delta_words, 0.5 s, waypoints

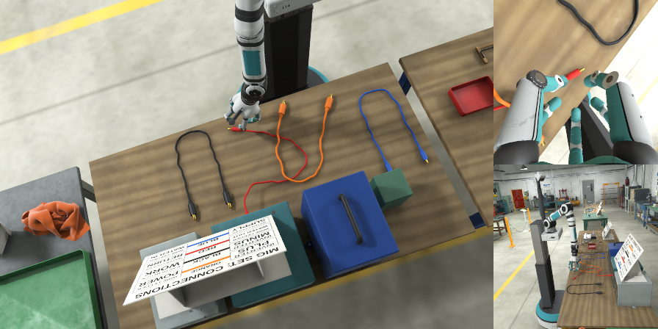R -165 1390 673, -31 95 -2, -5 0 100, 54, tips 0 -35 146, 33 -11 147, 21 28 146, -20 28 147, -33 -10 147. Base. Camera 1490, -9 94 33, 99 10 0

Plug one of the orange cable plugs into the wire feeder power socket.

R right 34 up 9 away 10 tipaway 6 ccw 32 tipright 7 close 1t500500500i501500500m500500500r500500500l500500500 B500500500
